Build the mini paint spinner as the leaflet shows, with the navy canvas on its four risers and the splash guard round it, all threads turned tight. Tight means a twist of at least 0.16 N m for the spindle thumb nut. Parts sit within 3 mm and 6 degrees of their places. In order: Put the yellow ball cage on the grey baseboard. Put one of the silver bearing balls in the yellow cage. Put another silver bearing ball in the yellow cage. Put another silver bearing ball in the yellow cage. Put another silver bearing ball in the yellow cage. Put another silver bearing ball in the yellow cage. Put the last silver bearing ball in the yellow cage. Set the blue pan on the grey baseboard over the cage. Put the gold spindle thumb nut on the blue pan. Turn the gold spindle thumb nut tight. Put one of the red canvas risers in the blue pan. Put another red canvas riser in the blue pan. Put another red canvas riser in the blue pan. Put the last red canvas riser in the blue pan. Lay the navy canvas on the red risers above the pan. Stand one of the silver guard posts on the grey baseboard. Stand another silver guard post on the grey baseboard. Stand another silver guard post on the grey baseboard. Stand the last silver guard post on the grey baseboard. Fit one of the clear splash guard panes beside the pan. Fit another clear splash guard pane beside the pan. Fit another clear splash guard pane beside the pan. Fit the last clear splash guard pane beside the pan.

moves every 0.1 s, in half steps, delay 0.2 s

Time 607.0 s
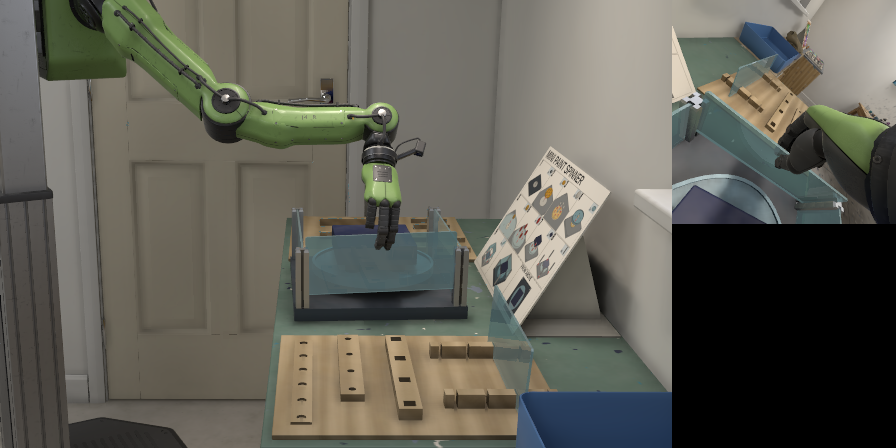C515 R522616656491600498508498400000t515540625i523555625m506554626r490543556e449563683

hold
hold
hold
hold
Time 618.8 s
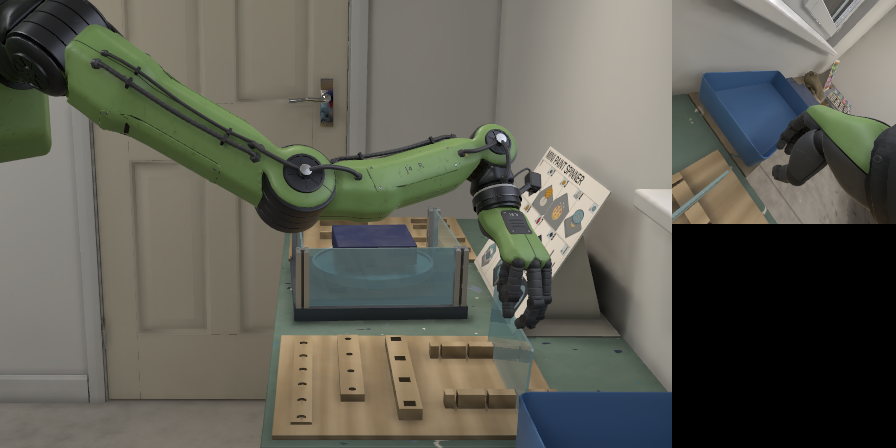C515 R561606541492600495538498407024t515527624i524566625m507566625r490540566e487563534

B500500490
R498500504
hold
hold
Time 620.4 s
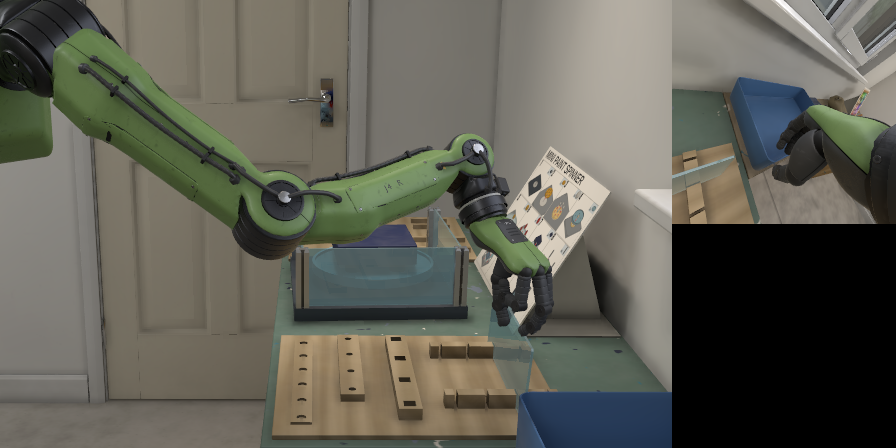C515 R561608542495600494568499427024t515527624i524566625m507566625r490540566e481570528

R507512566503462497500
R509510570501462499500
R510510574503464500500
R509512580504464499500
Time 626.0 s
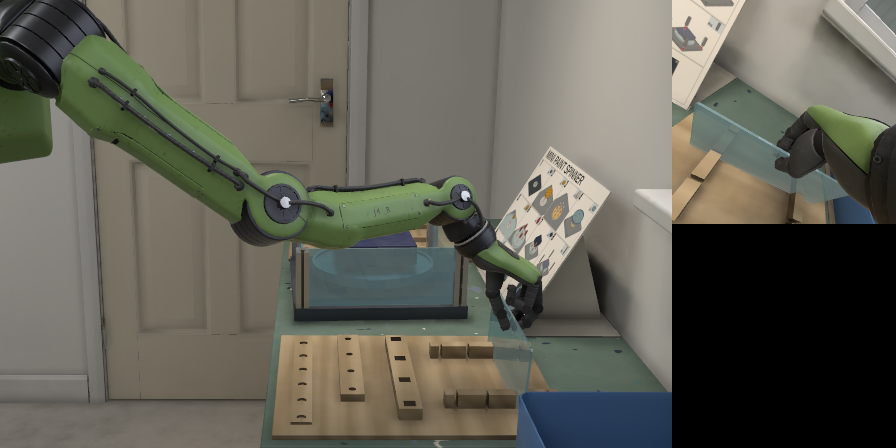C515 R568627587502600500600498497000t515538624i524552626m507553625r490542556e478574551

R500460500e501458501
R500448500e500454500
R499440499e501454499
R500444497e501454499
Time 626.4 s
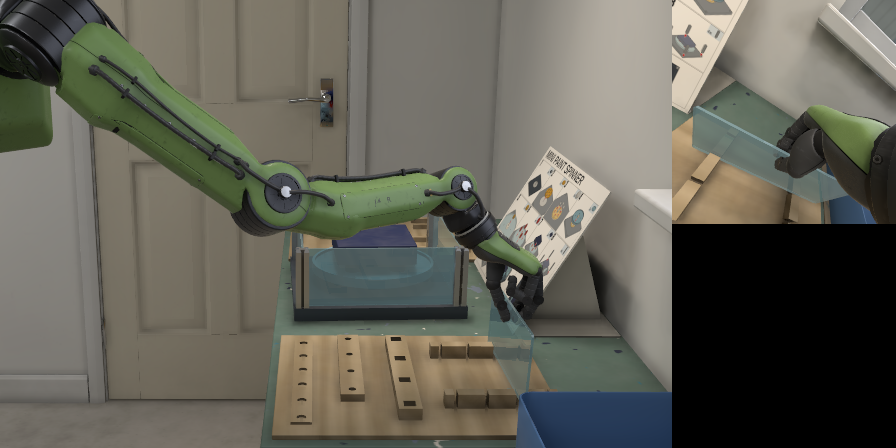C515 R568622587502600500600498497000t515538624i524552626m507554625r490542556e478569551

R500454500e501454501
R500454500e501454501
R499454501e501456501
R500454500e500456500
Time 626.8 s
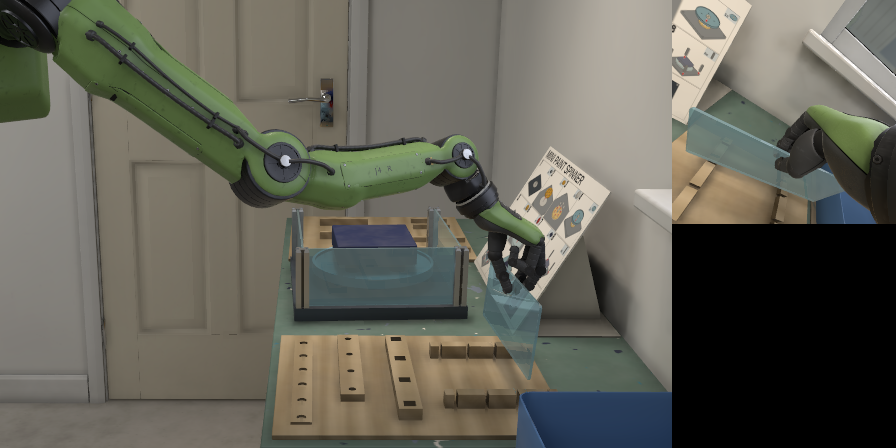C515 R568610587502600499600498496000t515538624i524551626m507554625r490542556e478559551

R500458500e501456501
R500454500e501456501
R499454501e500456500
R499454501e500456500
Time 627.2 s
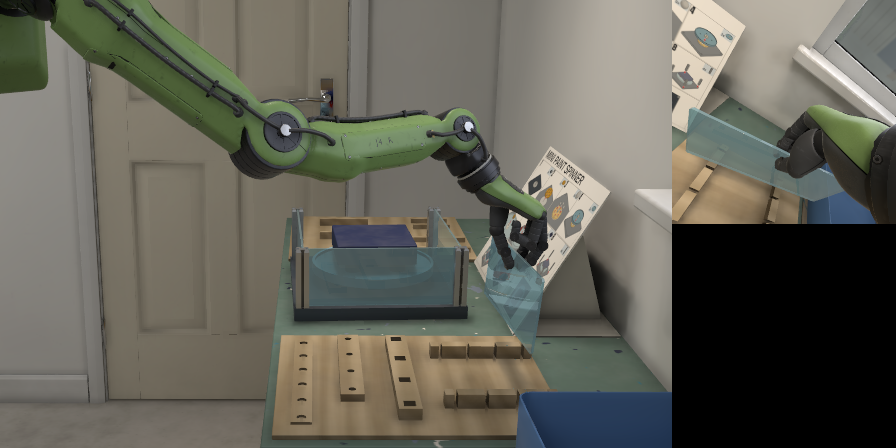C515 R569602587502600499600498496000t515538624i524551626m507554625r490542556e478549551

R497460500e500456500
R499470499e500458503
R500482500e500474503
hold
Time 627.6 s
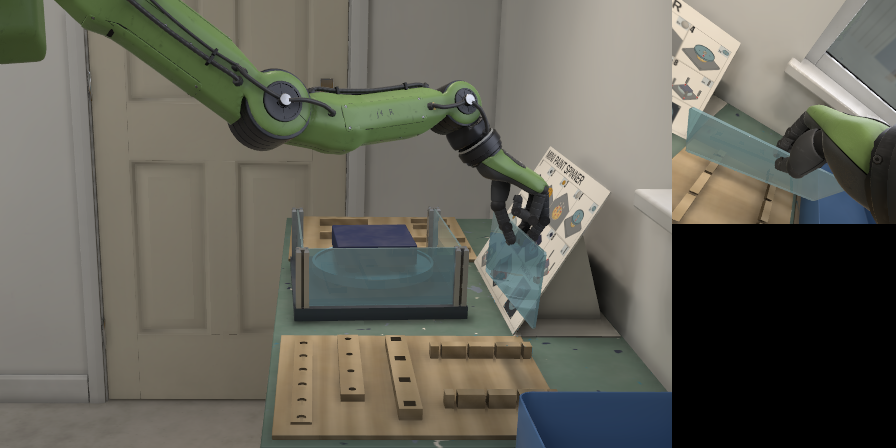C515 R568591587502600499600498496000t515538624i524551626m507554625r490542556e478540551

hold
R500498503
hold
hold
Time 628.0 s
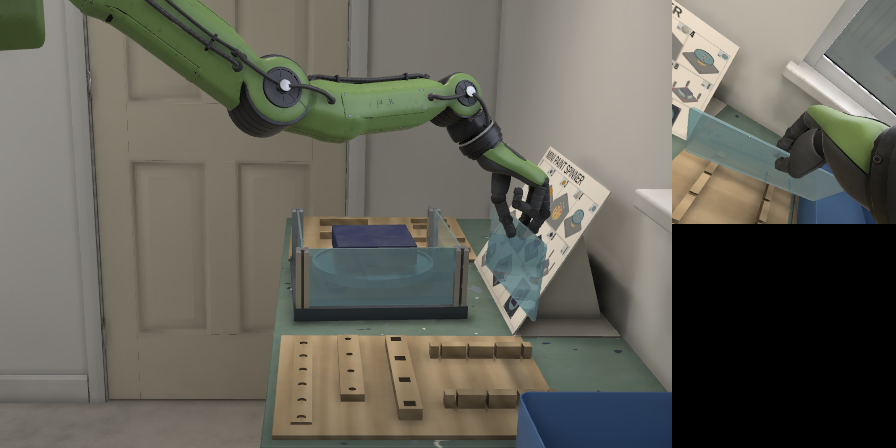C515 R568589587502600500600498497000t515538624i524551626m507554625r490542556e478536551

R486496505500498500500
R468496509
R444494515499496501500
R427492520499494501500t502511496m499495497r500501499
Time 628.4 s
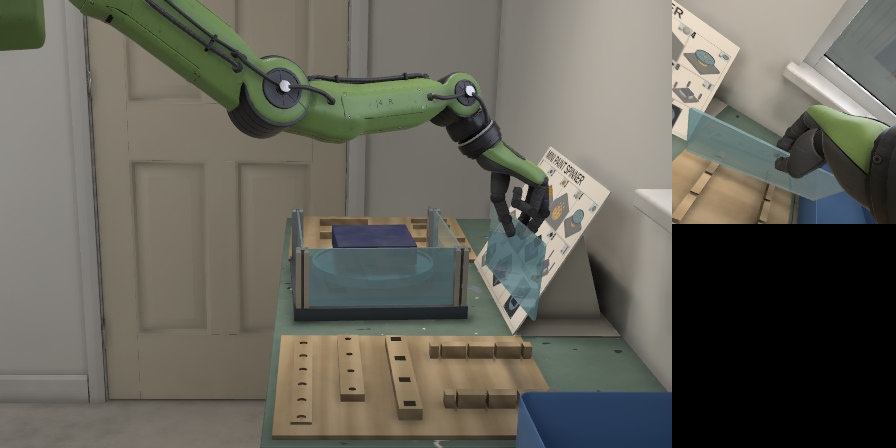C515 R568589587502600500600498497000t515538624i524551626m507554625r490542556e478537551

R412492522500492500500
R405490526500488500500
R401492530500484503500
R399492531500480503500
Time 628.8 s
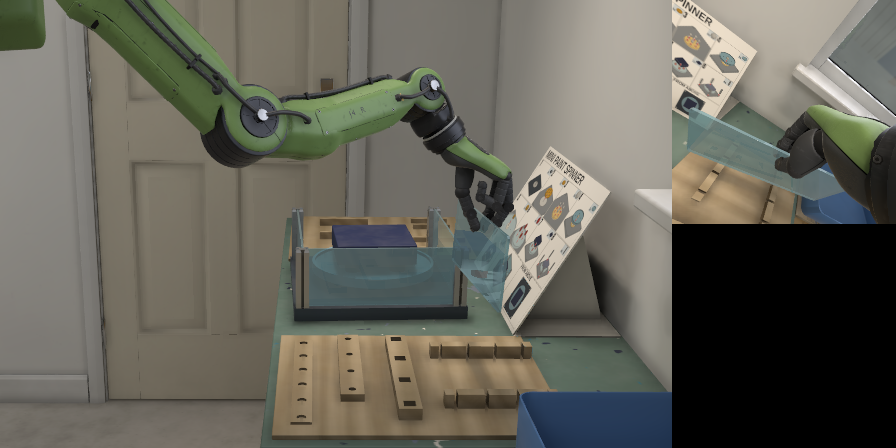C515 R553588591502600499600498501000t515538624i524551626m506554625r490543555e469546544

R399492531500478503500
R398492532500474503500
R399492531500472503500
R398492532501470501500
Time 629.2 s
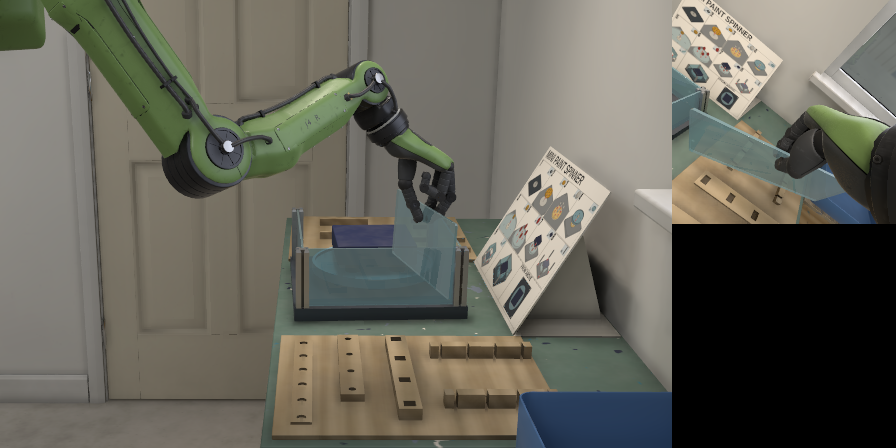C515 R532586597501600499599499515000t515538624i524551626m506554625r490543555e458555539

R398492532501468501500
R399492531499466501500
R398492529499464501500
R401492530500466503500
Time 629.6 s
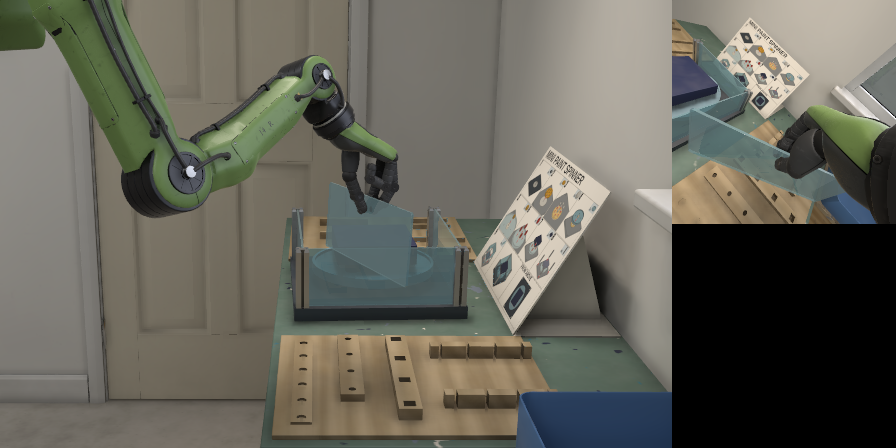C515 R510584603501600500593499536000t515538624i524551626m506554625r490543555e446561537

R408492529500468503500
R416492526500468503500
R438494520500476500500
R457496514500484500500
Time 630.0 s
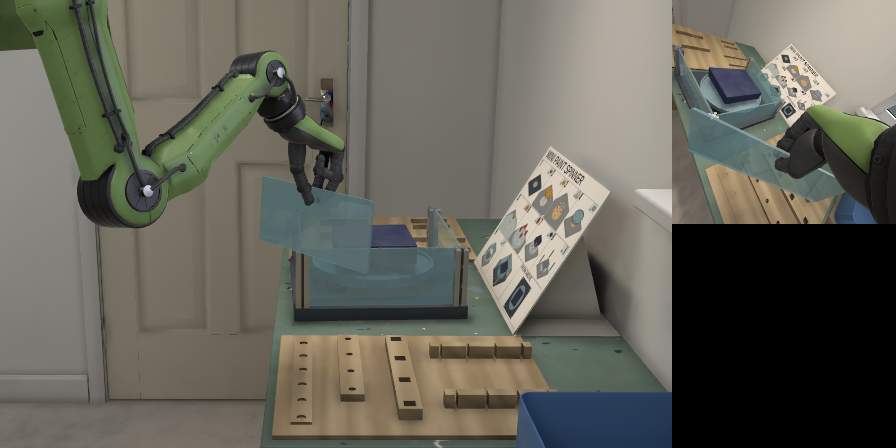C515 R489582608500600500581500558000t515538624i524551626m506554625r490543555e431566540

R478498509500492503500
R493500504
hold
hold
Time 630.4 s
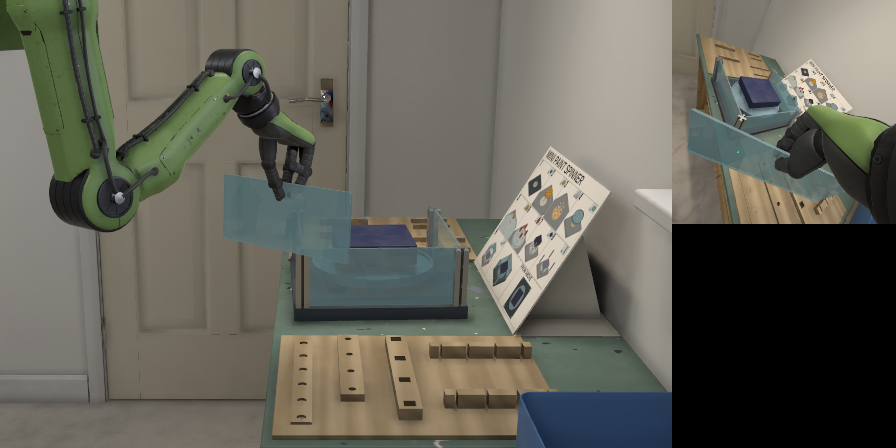C515 R480582611500600499573500569000t515538624i524551626m506554625r490543555e423567543

hold
B500500505
B500500516
B500500529
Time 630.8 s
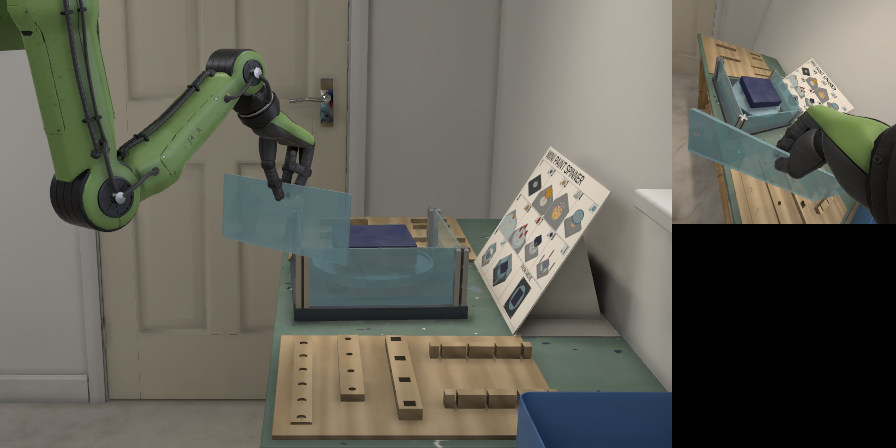C515 R480582611500600499573501569000t515538624i524551626m506554625r490543555e423567543

B500500540
B500500550
R497498503i498493497m500496498 B500500558
R499498501500498500500 B500500566
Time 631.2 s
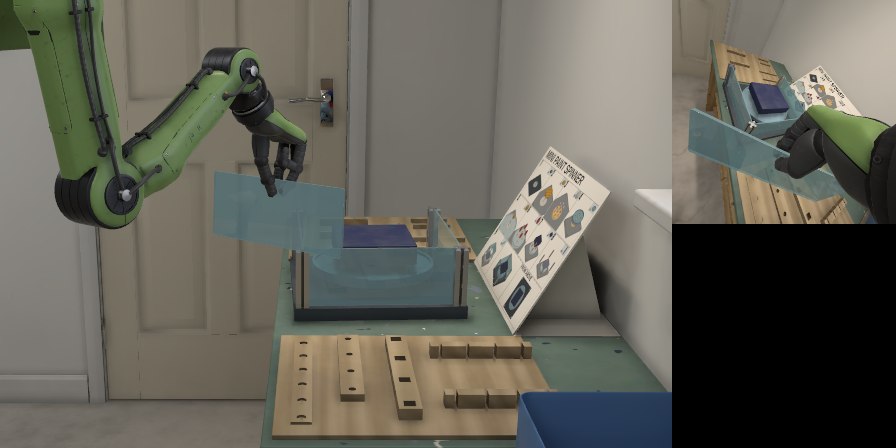C515 R475582619499600499567501574000t515538624i524551626m506554625r490543555e424567548

B500500572
B500500576
R499500501 B500500578
B500500578
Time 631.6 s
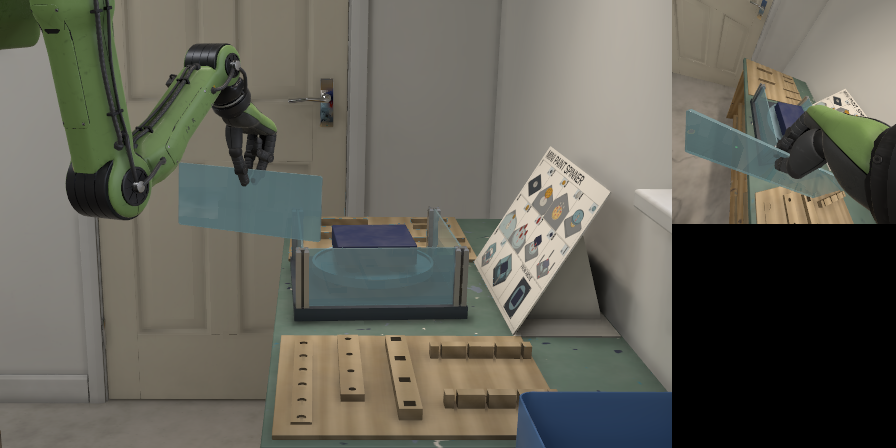C515 R461582639500600499551501586000t515538624i524551625m507554625r490543555e424567558

B500500578
B500500575
B500500570
B500500562
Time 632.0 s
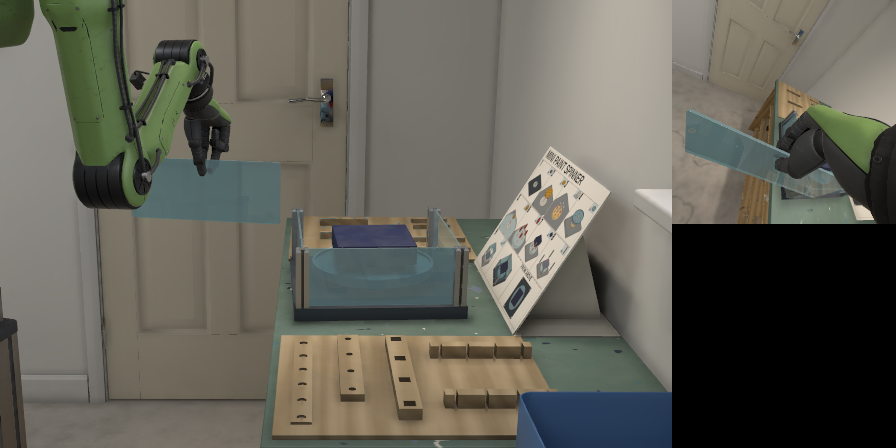C515 R439582658500600499530501595000t515538624i524551625m507554625r490543555e422567571

B500500554
B500500545
R501498499 B500500536
B500500524
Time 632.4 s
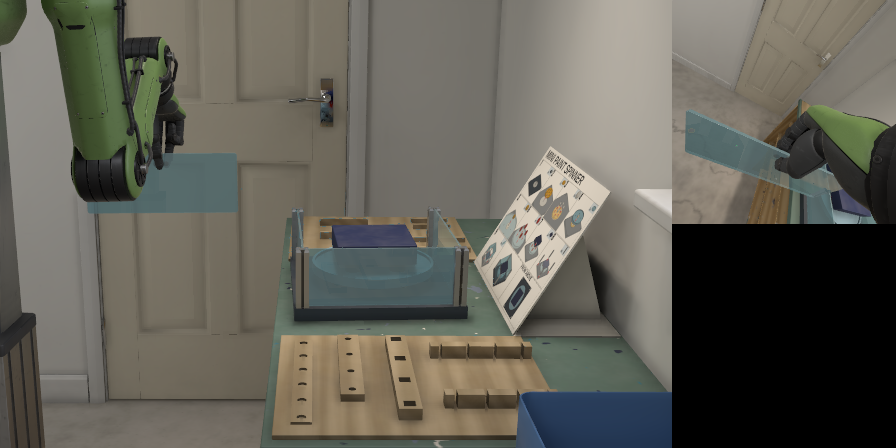C515 R418582669500600499511501599000t515538624i524551625m507554625r490543555e418567580

B500500512
R501498499 B501500503
B505500499
B509500499
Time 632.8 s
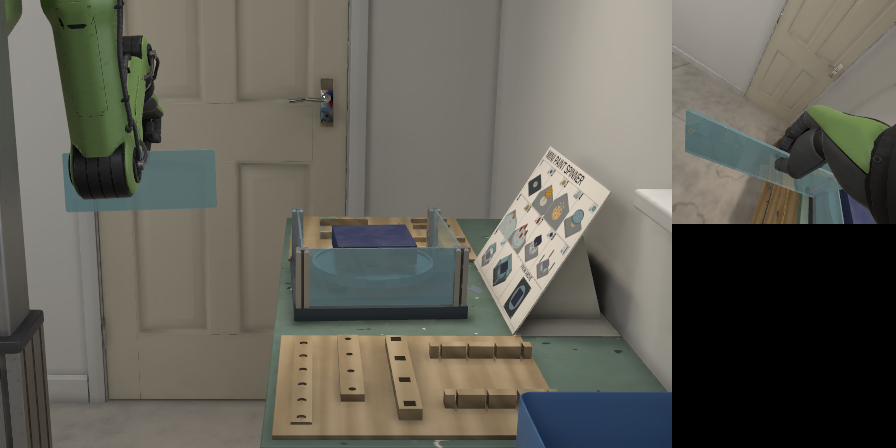C515 R409582672500600499503501600000t515538624i524551625m507554625r490543555e416567584

R500500503500500500500 B514500500
B518500500
B523500500
B527500500
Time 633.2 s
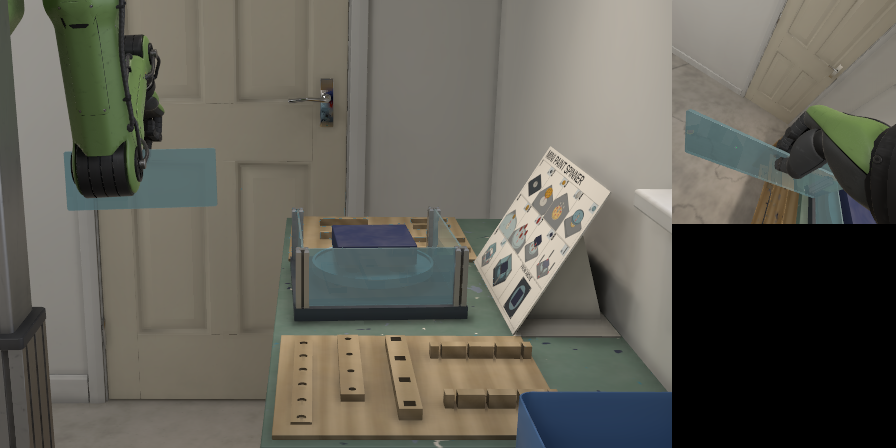C515 R409581675500600499503501600000t515538624i524551625m507554625r490543555e416567588

B532500500
B536500500
B540500500
B543500500
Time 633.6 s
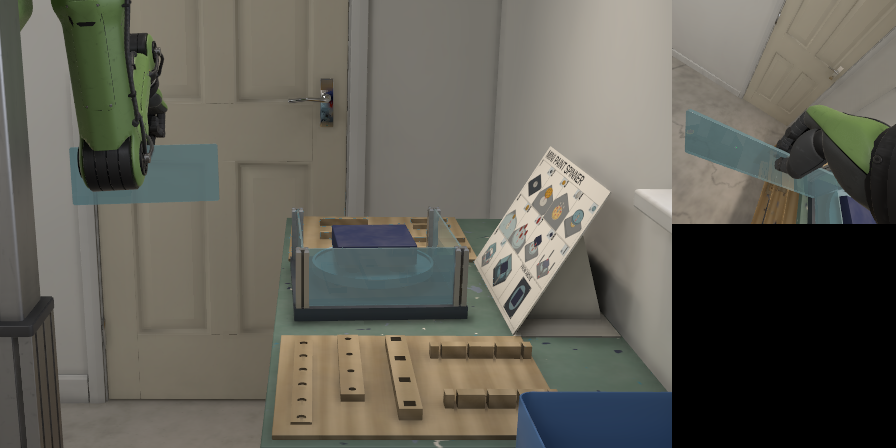C515 R409581685500600499503500600000t515538624i524551625m507554625r490543555e416567599

B547500500
B551500500
B554500500
B557500500
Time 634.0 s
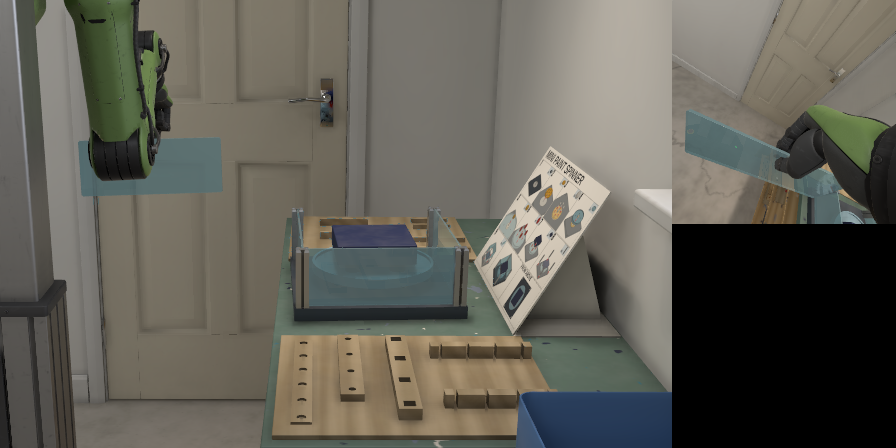C515 R408582706501600499503501600000t515538624i524551625m507554625r490543555e415567618

B560500500
B563500500
B566500500
B568500500
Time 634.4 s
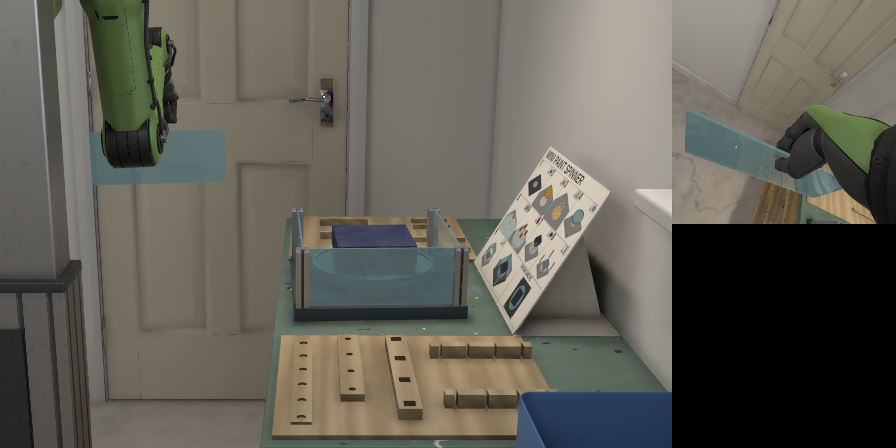C515 R407582730500600499503501600000t515538624i524551625m507554625r490543555e414567642

B570500501
B571500501
B572500500
B573500500
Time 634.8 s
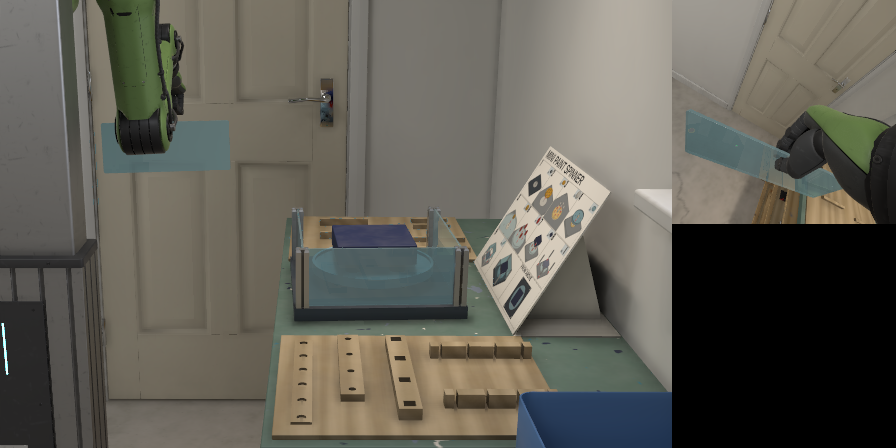C515 R406582760500600499503501600000t515538624i524551625m507554625r490543555e413567672

B574500500
B576500500
B576500500
B576500500
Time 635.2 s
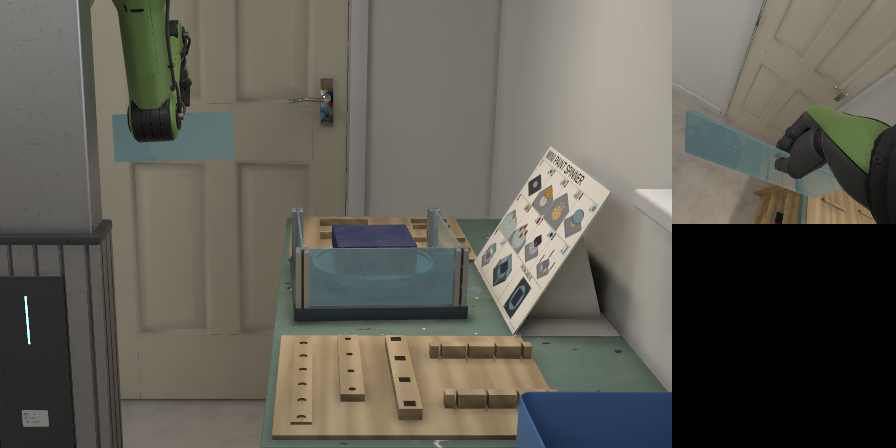C515 R404582791500600499503501600000t515538624i524551625m507554625r490543555e412567703

B576500500
B575500501
B574500501
B573500500
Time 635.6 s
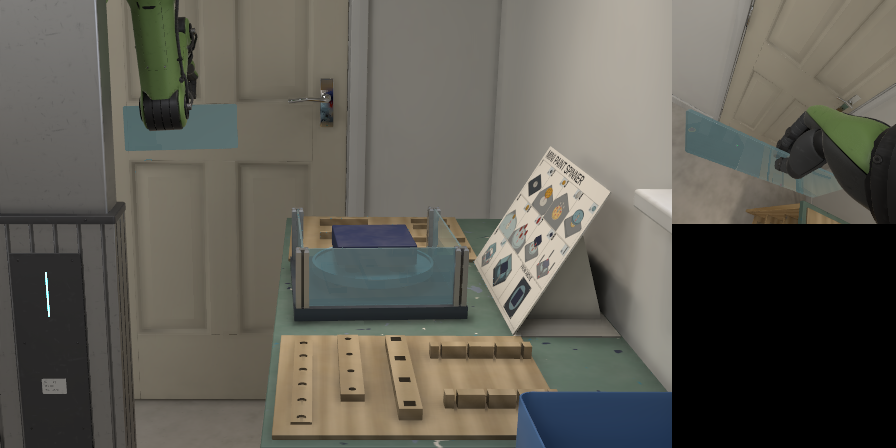C515 R403582825500600499503501600000t515538624i524551625m507554625r490543555e410567736

B571500500
B570500500
B568500500
B566500500
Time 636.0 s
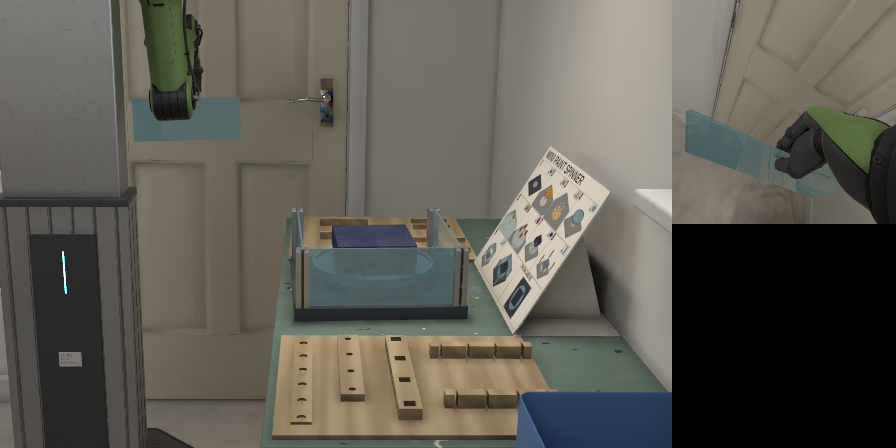C515 R402582853501600499503501600000t515538624i524551625m507554625r490543555e409567768

B563500500
B560500500
B558500500
B555500501
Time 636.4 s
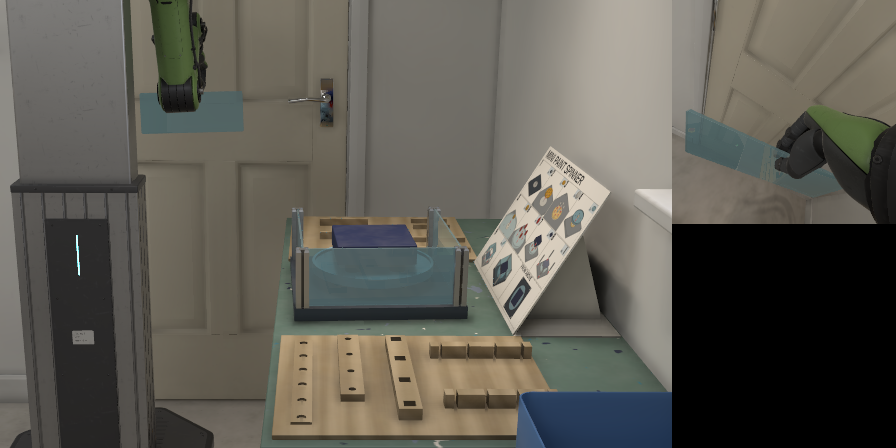C515 R400582885501600499503501600000t515538624i524551625m507554625r490543555e408567797

B552500501
B548500500
B544500500
B541500500
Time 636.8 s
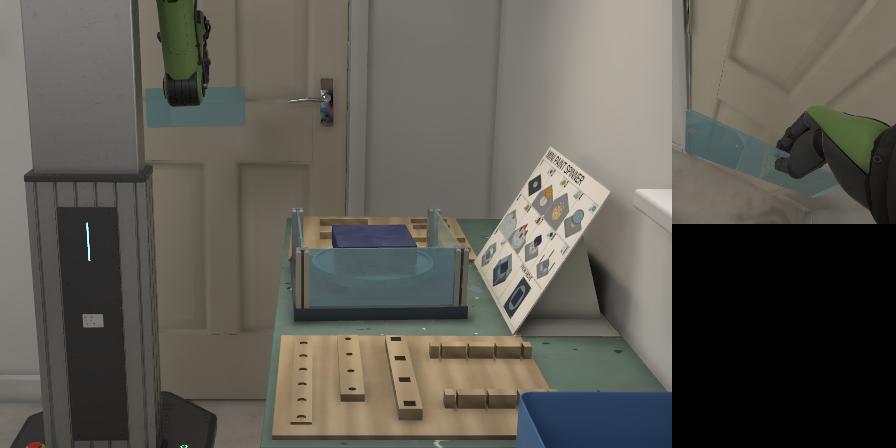C515 R399582910500600499503501600000t515538624i524551625m507554625r490543555e407567821

Rt503512496 B537500500
B532500500
B528500500
B524500500
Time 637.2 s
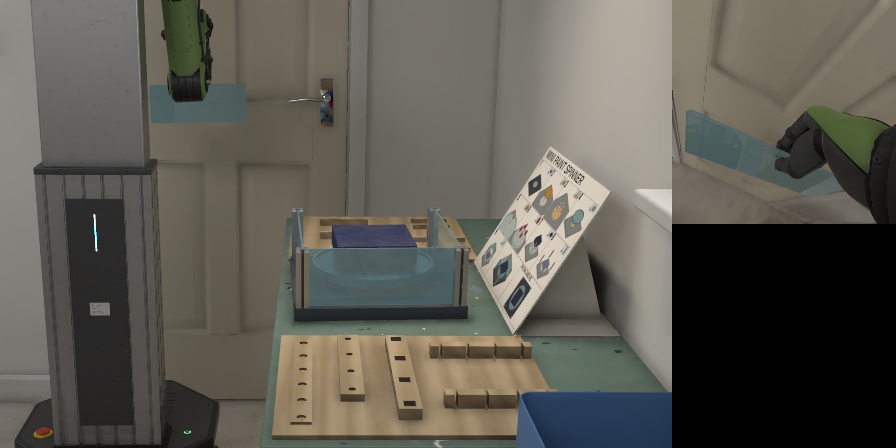C515 R399582928500600499503501600000t515538624i524551625m507554625r490543555e406567839

B519500500
B514500500
B510500500
B506500500
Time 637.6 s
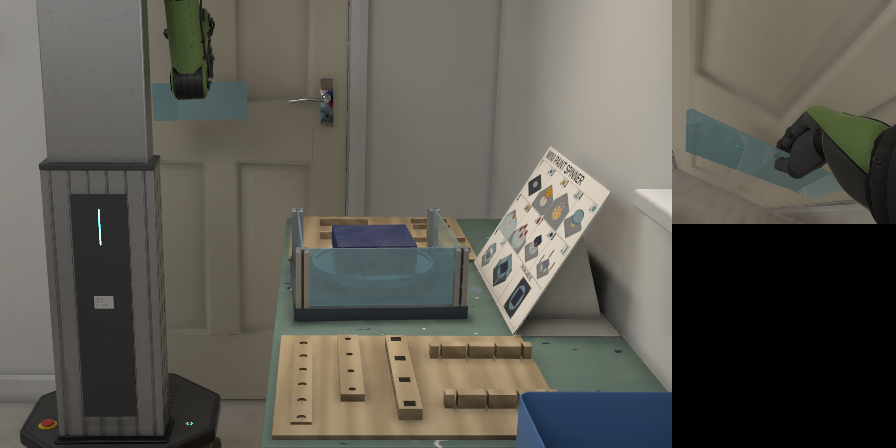C515 R398582938501600499503501600000t515538624i524551625m507554625r490543555e405567850

B502500498
B500500493
B500500485
B500500475
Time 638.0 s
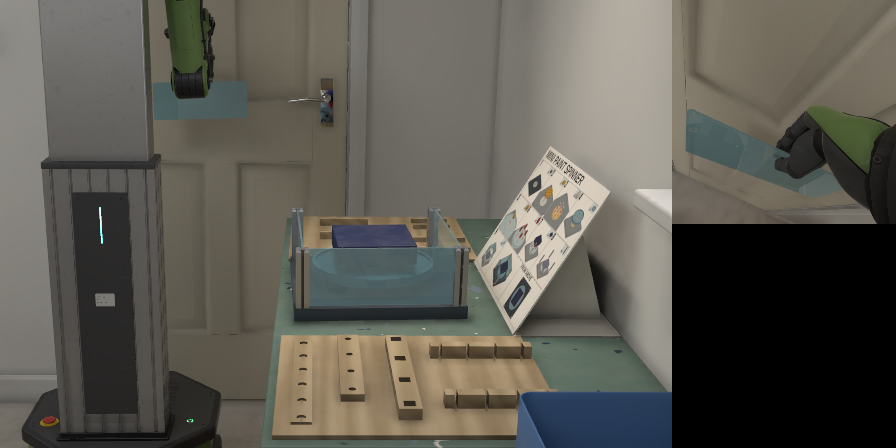C515 R398582941501600499503501600000t515538624i524551625m507554625r490543555e405567853

B500500466
R501500499 B500500459
B500500452
B500500444
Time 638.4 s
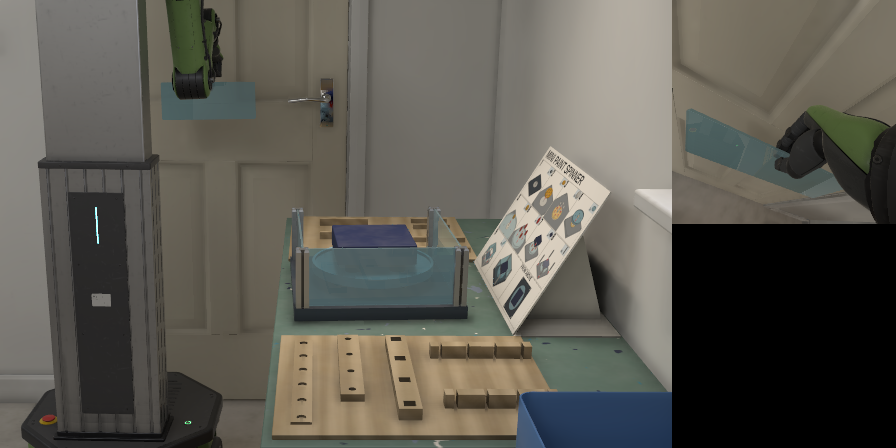C515 R404582939501600499508501600000t515538624i524551625m507554625r490543555e407567849

B500500438
B500500433
R501498499500502500500 B500500428
B500500424
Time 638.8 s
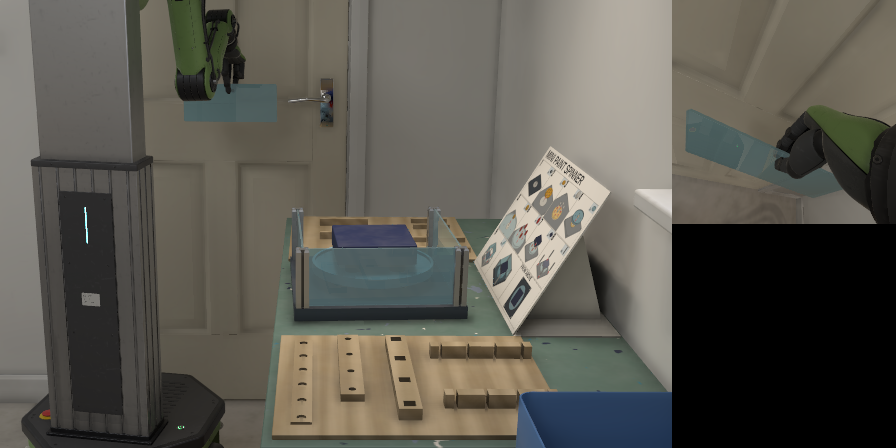C515 R421582930500600499524501597000t515538624i524551625m507554625r490543555e411567841

B500500421
B500500419
R500500500 B500500418
B500500417
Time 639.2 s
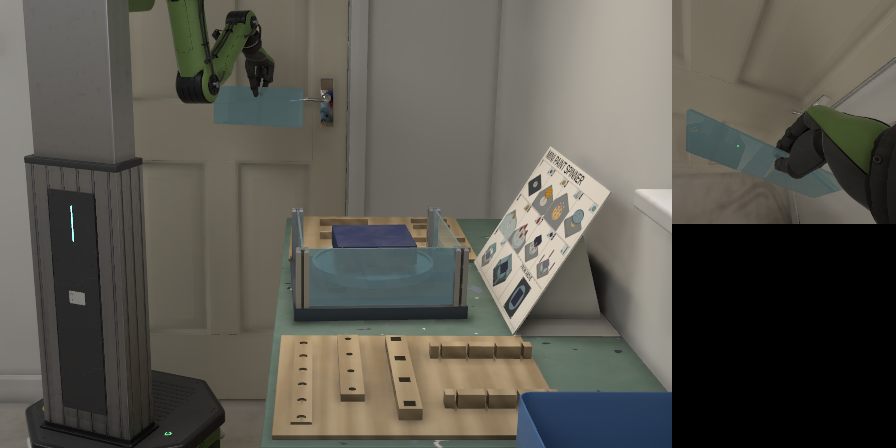C515 R443582914500600499545501589000t515538624i524551625m507554625r490543555e413567829

B500500418
B500500419
B500500422
B500500425
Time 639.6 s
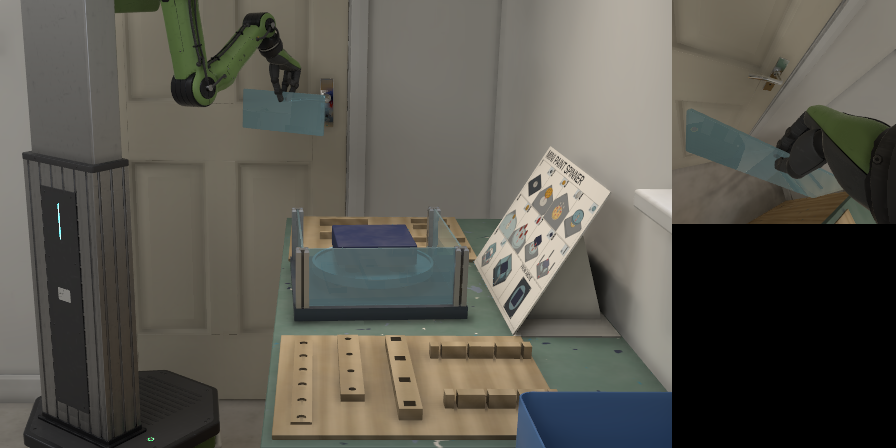C515 R465582887500600499568501573000t515538624i524551625m507554625r490543555e413567815

B500500429
B500500435
R499498501 B500500441
B500500448
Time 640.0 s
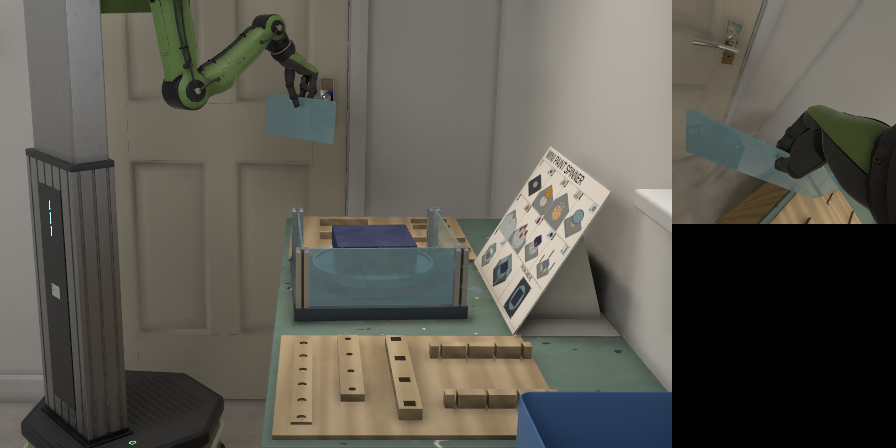C515 R476582862500600499583501556000t515538624i524551625m507554625r490543555e409567804

B500500454
B500500462
B500500471
B500500479
